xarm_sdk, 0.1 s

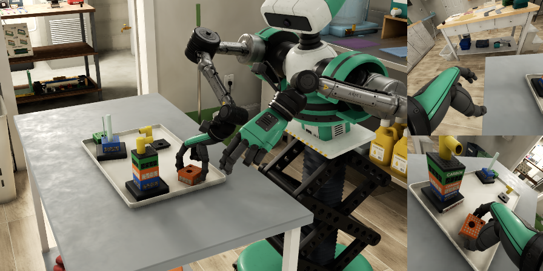R 497 49 31, 19 9 -98, 46 -89 1, 68, tips 15 5 125, 23 88 126, 6 88 125, -10 40 66, -22 39 60. L 510 346 210, 19 -36 -91, -89 -45 -1, 71, tips 15 -3 124, 24 -90 125, 6 -90 125, -10 -41 66, -21 -39 60. Base. Camera 962 1161 685, -38 -83 -41, -91 42 -1
right.set_servo_cartesian([497.0, 48.5, 30.6, 179.6, -12.1, 27.3])
right.set_gripper_position(600)
right.move_thumb(15.1, 5.4, 124.9)
right.move_index(23.2, 88.2, 125.7)
right.move_middle(6.4, 88.1, 125.4)
right.move_ring(-9.7, 40.1, 66.2)
right.move_little(-21.7, 39.1, 59.8)
left.set_servo_cartesian([509.9, 346.3, 209.5, -179.6, -24.0, -63.3])
left.set_gripper_position(631)
left.move_thumb(15.3, -3.4, 124.3)
left.move_index(23.9, -89.9, 125.3)
left.move_middle(6.2, -89.5, 125.0)
left.move_ring(-9.9, -40.6, 66.4)
left.move_little(-21.5, -38.8, 59.6)
base.move(0.0, 0.0, 0.0)

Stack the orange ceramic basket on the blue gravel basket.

right.set_servo_cartesian([496.8, 48.7, 30.6, 179.6, -12.1, 27.3])
right.set_gripper_position(602)
right.move_thumb(15.3, 5.1, 124.8)
right.move_index(23.3, 88.4, 125.7)
right.move_middle(6.4, 86.7, 125.4)
right.move_ring(-9.7, 40.1, 66.3)
right.move_little(-21.5, 39.1, 59.8)
left.set_servo_cartesian([509.8, 346.3, 209.1, -179.7, -24.0, -63.2])
left.set_gripper_position(634)
left.move_thumb(15.4, -3.3, 124.4)
left.move_index(24.0, -90.4, 125.2)
left.move_middle(6.3, -90.0, 125.0)
left.move_ring(-9.9, -40.7, 65.9)
left.move_little(-21.3, -38.7, 59.7)
base.move(0.0, -0.1, 0.0)
